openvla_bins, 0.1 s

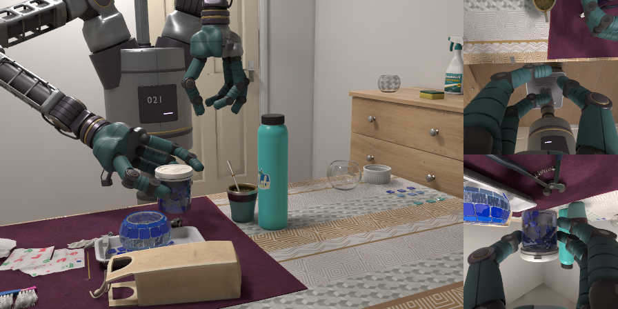R -146 74 1210, 82 52 -24, 40 -22 89, 76, tips 0 -56 232, 37 48 233, 0 48 235, -37 80 235. L -44 -147 1459, 1 98 21, -93 9 -35, 85, tips 0 55 233, 37 11 216, 0 -58 236, -37 13 214. Camera 473, -2 -97 -23

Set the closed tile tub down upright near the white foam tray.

145 130 122 128 128 128 78 128 128 128 128 128 128 128 128 128 128 128 128 134 126 132 128 127 126 106 128 128 128 128 128 128 128 128 128 128 128 128
